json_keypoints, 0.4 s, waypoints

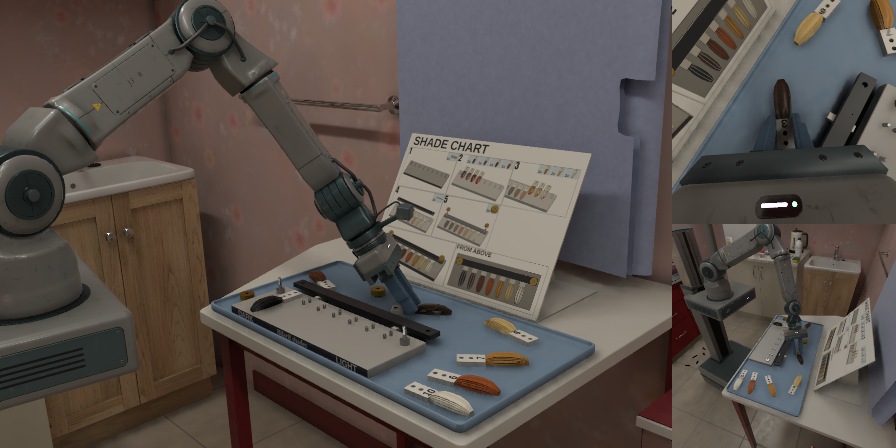R 653 -91 25, 37 -39 -84, -72 -70 0, 23. Base. Camera -50 -1037 510, 49 83 -27, 85 -52 -5
{"arm": {"points": [609.1, -44.7, 126.8, 668.9, -76.3, 25.4, 638.1, -106.0, 25.5]}, "base": [0.0, 0.0, 0.000]}

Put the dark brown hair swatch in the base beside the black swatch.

{"arm": {"points": [607.8, -36.6, 157.8, 661.2, -75.7, 56.4, 635.8, -96.8, 56.6]}, "base": [0.1, 0.0, 0.000]}
